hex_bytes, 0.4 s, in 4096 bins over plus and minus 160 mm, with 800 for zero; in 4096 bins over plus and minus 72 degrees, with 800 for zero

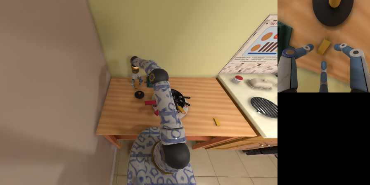R -28 664 639, 0 100 0, -100 0 4, 63, tips 0 -40 147, 34 20 146, -34 20 147. Base. Head 0 52. Camera 707, 0 78 62, 100 0 0

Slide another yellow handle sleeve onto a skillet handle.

7FF81A83880080080E9A780084B8017C07DB80183F7DB801800800800800800
